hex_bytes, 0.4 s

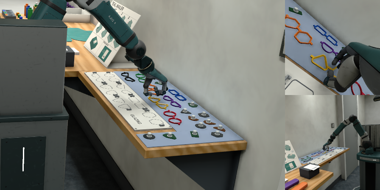R 115 628 1788, -3 100 7, 93 0 38, 8, tips 18 30 106, 18 63 107, 6 43 74. Base. Camera 653, 4 33 94, 99 -11 0

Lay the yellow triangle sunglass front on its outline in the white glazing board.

78D8BE8EC8047F8824EA4800800800800800800800800800800800800
